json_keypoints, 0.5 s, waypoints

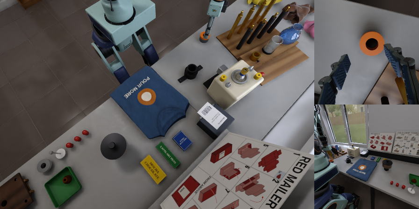R 312 368 88, 2 0 -100, -45 90 -1, 73. Base. Camera 651 -308 759, -29 22 -93, 68 73 -4
{"arm": {"points": [309.7, 368.3, 208.2, 332.6, 326.2, 88.7, 290.9, 409.9, 87.8]}, "base": [0.0, 0.0, 0.000]}

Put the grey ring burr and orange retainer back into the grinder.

{"arm": {"points": [298.9, 375.7, 192.3, 323.9, 335.9, 72.4, 276.3, 416.3, 72.2]}, "base": [-0.1, 0.1, 0.000]}
